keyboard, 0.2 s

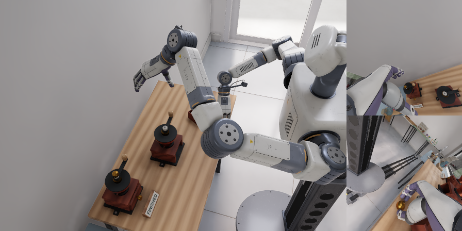R 204 1309 1094, 0 100 0, -7 0 -100, 30, tips 15 24 125, 24 70 125, 6 69 125, -10 40 66, -22 39 60. L -110 787 829, 0 100 0, 100 0 -7, 96, tips 15 12 123, 21 -106 124, 4 -106 125, -13 -107 122, -28 -104 102. Base. Camera 1333, -4 76 65, 100 6 0

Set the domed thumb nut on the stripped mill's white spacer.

R> f6 x9 thumb 0 2 0 index 1 -2 0 middle 0 -2 0
